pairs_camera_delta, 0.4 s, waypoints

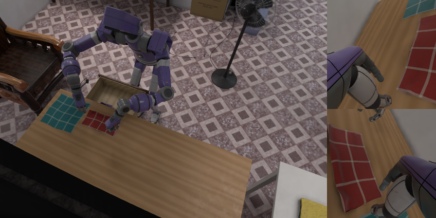R -551 0 1507, -15 55 82, 37 80 -47, 19, tips 15 23 124, 15 71 125, 7 44 74, -10 40 66. L -326 132 1430, 5 62 78, 89 -39 25, 18, tips 15 -24 124, 15 -70 125, 6 -44 74, -10 -40 66. Base. Camera 2184, 1 -52 -86

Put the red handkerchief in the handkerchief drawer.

R: position x=+72 y=+8 z=+13 rotation rx=+0.3 ry=-13.8 rz=-23.5 grip=+6 thumb thumb_x=+0 thumb_y=-4 thumb_z=+0 index index_x=+0 index_y=+4 index_z=+0 ring ring_x=+0 ring_y=+0 ring_z=+0 | L: position x=-77 y=-17 z=+27 rotation rx=-0.2 ry=+14.3 rz=+23.1 grip=+8 thumb thumb_x=+0 thumb_y=+5 thumb_z=+0 index index_x=+0 index_y=-5 index_z=+0 middle middle_x=+0 middle_y=+0 middle_z=+0 ring ring_x=+0 ring_y=+0 ring_z=+0 | base forward=+0 left=+0 turn_left=+0.0
